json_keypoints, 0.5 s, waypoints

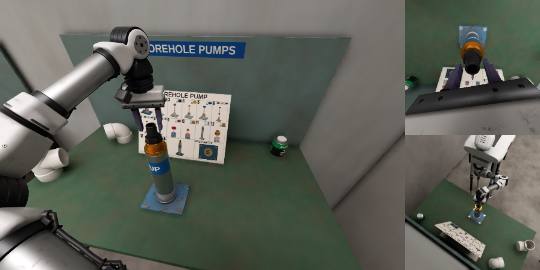R 648 206 385, 1 0 -100, -19 98 0, 48. Base. Head 5 36. Camera 257 8 648, 80 7 -59, 9 -100 0
{"arm": {"points": [647.0, 205.5, 504.8, 654.3, 172.2, 384.9, 641.3, 238.9, 384.8]}, "base": [0.0, 0.0, 0.000], "head": [0.088, 0.630]}

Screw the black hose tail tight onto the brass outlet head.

{"arm": {"points": [567.8, 184.1, 529.1, 574.9, 150.8, 409.2, 562.0, 217.5, 409.1]}, "base": [0.0, 0.1, 0.000]}
